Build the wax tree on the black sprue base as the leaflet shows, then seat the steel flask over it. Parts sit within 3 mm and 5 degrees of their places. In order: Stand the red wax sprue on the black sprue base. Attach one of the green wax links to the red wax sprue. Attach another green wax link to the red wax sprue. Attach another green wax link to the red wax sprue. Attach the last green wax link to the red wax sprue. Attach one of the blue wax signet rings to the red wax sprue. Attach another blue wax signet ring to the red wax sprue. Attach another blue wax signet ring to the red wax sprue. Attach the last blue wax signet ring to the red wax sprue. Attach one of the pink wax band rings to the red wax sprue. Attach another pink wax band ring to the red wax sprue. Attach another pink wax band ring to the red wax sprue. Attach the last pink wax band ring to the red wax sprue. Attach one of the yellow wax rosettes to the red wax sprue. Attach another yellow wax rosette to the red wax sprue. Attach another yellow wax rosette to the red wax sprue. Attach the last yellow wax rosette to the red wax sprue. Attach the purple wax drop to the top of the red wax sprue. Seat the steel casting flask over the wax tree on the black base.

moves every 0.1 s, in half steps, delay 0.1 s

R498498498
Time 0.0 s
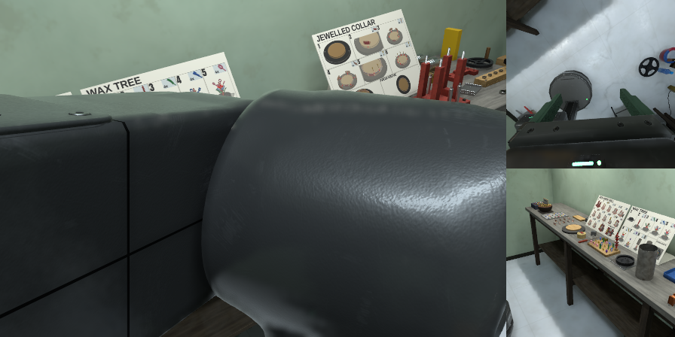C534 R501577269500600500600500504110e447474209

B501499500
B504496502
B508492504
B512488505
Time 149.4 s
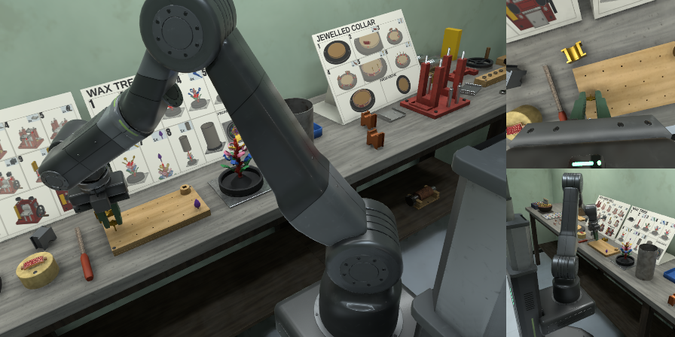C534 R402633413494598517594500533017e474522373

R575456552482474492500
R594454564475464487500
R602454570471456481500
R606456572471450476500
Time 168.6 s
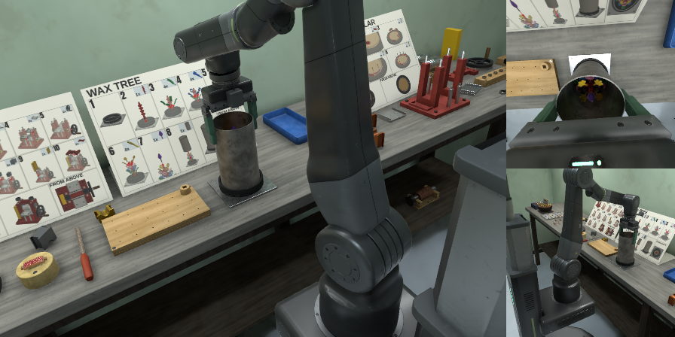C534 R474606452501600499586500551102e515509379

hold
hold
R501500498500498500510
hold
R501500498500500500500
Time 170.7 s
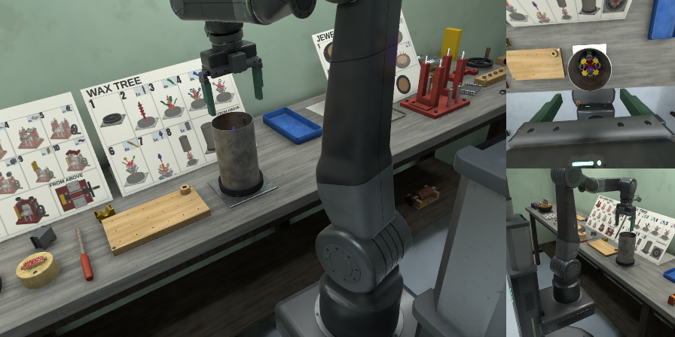C534 R478583444501600499586500552110e524507367

hold
hold
hold
hold
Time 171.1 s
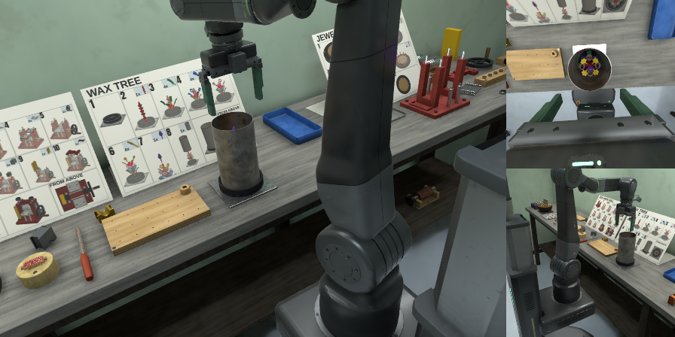C534 R478583444501600499586500552110e524507367

hold
hold
hold
hold
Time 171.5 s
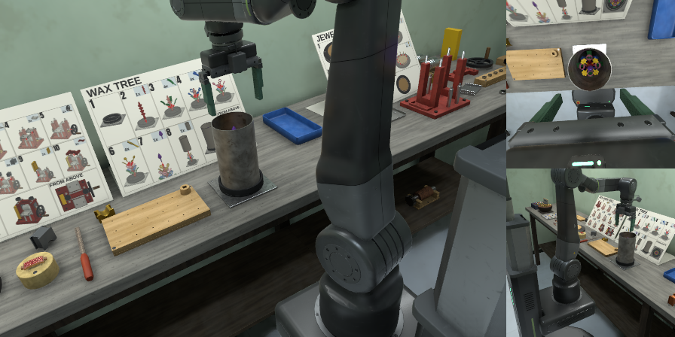C534 R478583444501600499586500552110e524507367

done
